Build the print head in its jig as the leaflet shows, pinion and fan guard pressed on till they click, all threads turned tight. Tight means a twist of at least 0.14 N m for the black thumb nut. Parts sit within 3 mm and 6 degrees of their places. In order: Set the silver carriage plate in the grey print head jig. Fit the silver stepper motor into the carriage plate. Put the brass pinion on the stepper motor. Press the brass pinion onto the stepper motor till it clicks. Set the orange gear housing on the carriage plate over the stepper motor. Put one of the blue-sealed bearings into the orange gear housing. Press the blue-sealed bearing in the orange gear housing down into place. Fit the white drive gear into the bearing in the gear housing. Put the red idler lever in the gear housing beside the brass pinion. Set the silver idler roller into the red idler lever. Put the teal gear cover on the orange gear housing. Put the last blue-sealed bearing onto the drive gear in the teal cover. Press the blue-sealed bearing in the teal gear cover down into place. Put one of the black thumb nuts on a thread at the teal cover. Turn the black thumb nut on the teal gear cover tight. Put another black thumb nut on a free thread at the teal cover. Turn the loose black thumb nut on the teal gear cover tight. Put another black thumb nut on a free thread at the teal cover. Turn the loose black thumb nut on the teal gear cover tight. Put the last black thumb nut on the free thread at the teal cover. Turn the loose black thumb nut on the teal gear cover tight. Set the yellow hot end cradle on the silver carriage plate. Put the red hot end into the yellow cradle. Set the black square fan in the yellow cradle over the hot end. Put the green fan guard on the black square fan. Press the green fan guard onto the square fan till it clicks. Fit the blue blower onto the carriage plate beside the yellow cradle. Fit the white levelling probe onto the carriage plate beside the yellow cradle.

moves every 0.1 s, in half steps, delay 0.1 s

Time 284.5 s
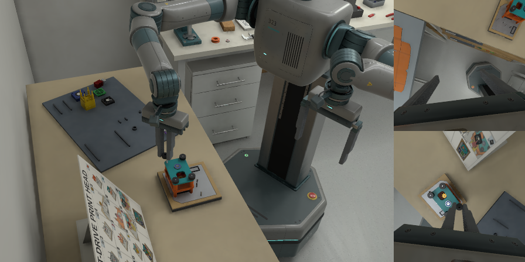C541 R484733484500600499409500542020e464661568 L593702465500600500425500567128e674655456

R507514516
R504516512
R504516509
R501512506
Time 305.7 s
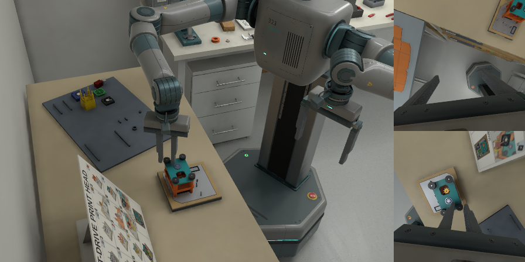C541 R485740486500600500400500509028e463665568 L593702465500600500425500567128e674654456

R501498503
hold
R498498503500508500488
R500498504500546500500
R501498503500592500500
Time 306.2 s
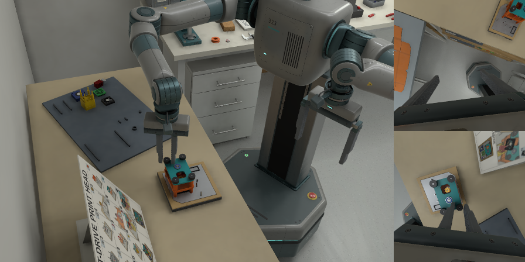C541 R485740486500600500400500507022e463665568 L593702465500600500425500567128e674654456

R501498503500628500500
R501498503500642500500
R501498503500644500494
R501498503500644500500
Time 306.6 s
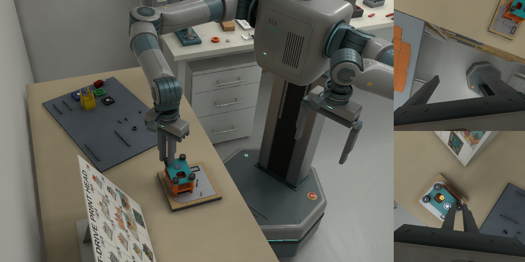C541 R485740486500600500423500563020e463665568 L593702465500600500425500567128e674654456

R501498503500644500500e506488494
R501498503499644502500
R501498503499644502500
R501498503500646500500
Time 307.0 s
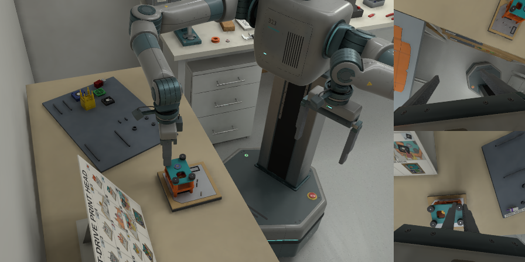C541 R485740486500600500496500600019e463663568 L593702465500600500425500567128e674654456

R501498503498646499500
R501498503498646499500
R501498503498644499500
R501498503500644500500
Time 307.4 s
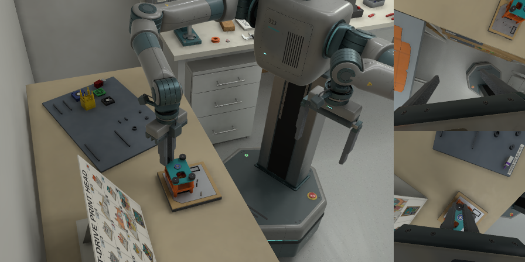C541 R485740486500600501573500569020e464662568 L593702465500600500425500567128e674654456

R501498503500644500500e506488494
R501498503500646500500
R501498503499646502500
R501498503499646502500
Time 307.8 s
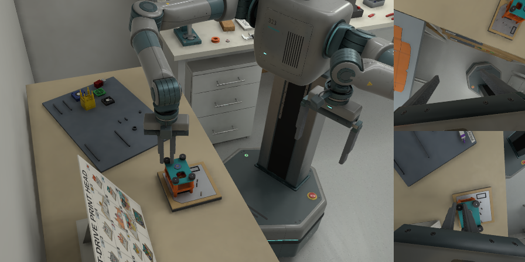C541 R485740486500600501600500491020e464660568 L593702465500600500425500567128e674654456

R501498503499644502500
R501498503500644500500
R501498503500644500500e508484495
R501498503500644500500
